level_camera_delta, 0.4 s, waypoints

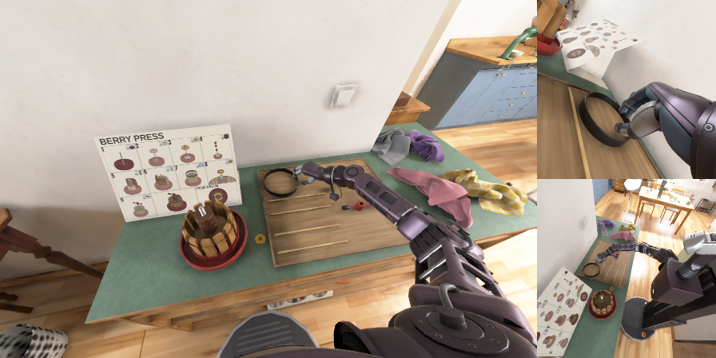R 115 513 468, -44 86 27, -73 -52 45, 16, tips 13 25 105, 20 54 106, 5 54 105, -9 33 55, -18 33 50. Base. Camera 1385, 0 74 68, 100 0 0

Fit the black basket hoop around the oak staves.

R499546498499500500501t500499500m500501500r500500500l501500500 B500500500
